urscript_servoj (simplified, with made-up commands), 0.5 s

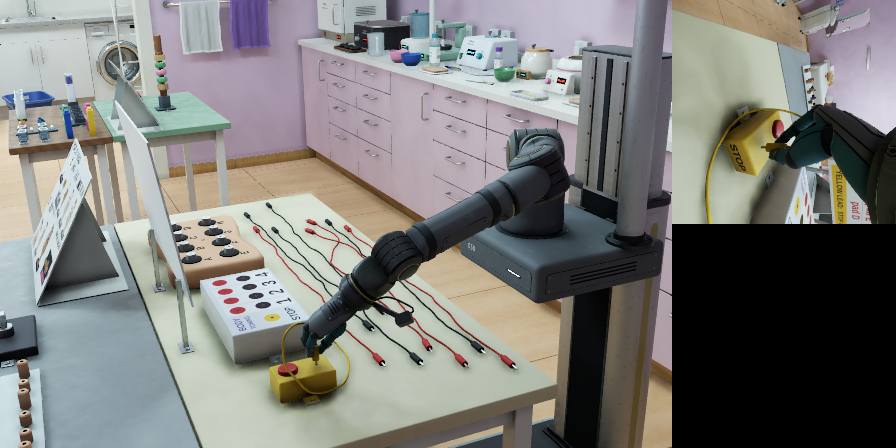R joints -63 80 -67 64 36 35 5, 625 207 829, 10 -49 -87, 98 18 1, 0, tips 13 31 105, 14 49 106, 6 38 53. Torso joints 520. Base. Camera 988 1277 1456, -34 -88 -34, -93 37 -4
servoj([-1.0994, 1.3987, -1.1617, 1.1207, 0.6289, 0.6177, 0.0852])
rq_move(255)
set_thumb([0.013, 0.031, 0.105])
set_index([0.014, 0.049, 0.106])
set_middle([0.006, 0.038, 0.053])
set_torso([0.520])
set_base([0.000, 0.000, 0.0000])

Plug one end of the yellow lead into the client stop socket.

servoj([-1.1265, 1.4144, -1.1607, 1.1693, 0.6382, 0.5559, 0.1049])
set_thumb([0.017, 0.059, 0.091])
set_index([0.019, 0.019, 0.090])
set_middle([0.005, 0.038, 0.053])
set_base([0.000, 0.000, 0.0001])
